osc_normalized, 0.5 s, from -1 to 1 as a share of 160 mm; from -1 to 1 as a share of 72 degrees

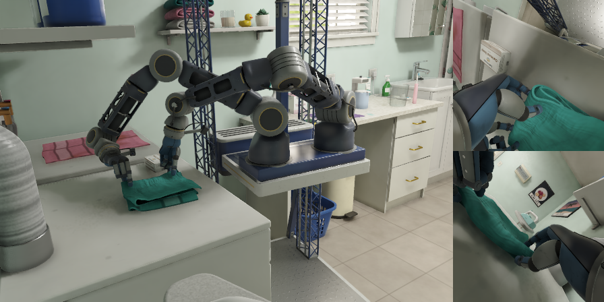R 225 -608 33, 56 12 -82, 80 16 57, 13, tips 12 22 104, 13 58 106, 5 37 56, -8 35 50. L 198 -475 32, 53 -24 -82, 85 17 50, 13, tips 13 -22 104, 13 -57 106, 6 -37 55, -9 -35 50. Camera 1203 -679 427, -89 34 -31, 38 93 -5

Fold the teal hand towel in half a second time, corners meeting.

[-0.066, -0.012, 0.040, 0.000, 0.000, 0.000, 0.04, 0.002, -0.037, -0.004, 0.002, 0.036, -0.002, 0.000, 0.000, 0.021, 0.000, -0.011, 0.020, -0.067, -0.011, 0.041, 0.000, 0.000, 0.000, 0.08, -0.001, 0.038, 0.001, -0.001, -0.035, -0.002, 0.000, -0.003, 0.024, 0.000, 0.004, 0.014]
